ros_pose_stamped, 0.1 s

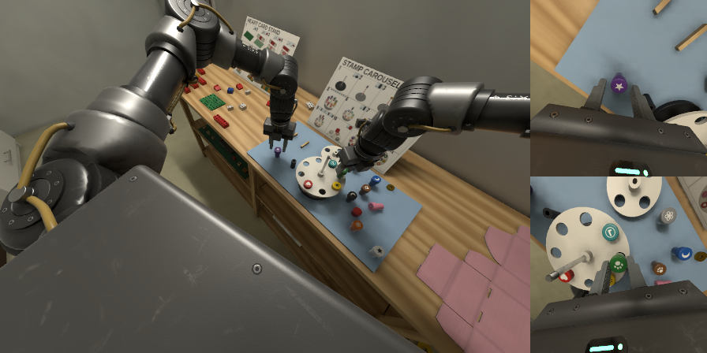R 548 3 119, 14 14 -98, 71 -71 0, 29. L 561 265 66, 0 0 -100, 26 -97 0, 43. Camera 111 39 597, 47 30 -83, 54 -84 0
right_pose: {position: {x: 0.5484, y: 0.0031, z: 0.1186}, orientation: {x: -0.920, y: -0.380, z: -0.091, w: 0.038}}
right_gripper: {position: 0.0288}
left_pose: {position: {x: 0.5610, y: 0.2645, z: 0.0660}, orientation: {x: -0.991, y: -0.131, z: 0.000, w: 0.001}}
left_gripper: {position: 0.0430}

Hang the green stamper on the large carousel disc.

right_pose: {position: {x: 0.5486, y: 0.0032, z: 0.0994}, orientation: {x: -0.920, y: -0.379, z: -0.092, w: 0.037}}
right_gripper: {position: 0.0242}
left_pose: {position: {x: 0.5604, y: 0.2641, z: 0.0548}, orientation: {x: -0.991, y: -0.131, z: -0.001, w: 0.001}}
